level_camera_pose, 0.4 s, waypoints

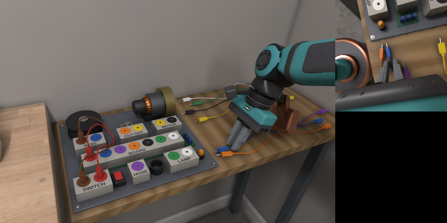R 195 451 513, -31 94 -14, -42 0 91, 12. Camera 461, 3 57 82, 100 -5 0
R549613378469594486458500591012

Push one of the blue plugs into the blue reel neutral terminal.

R549613378469594486458500591000
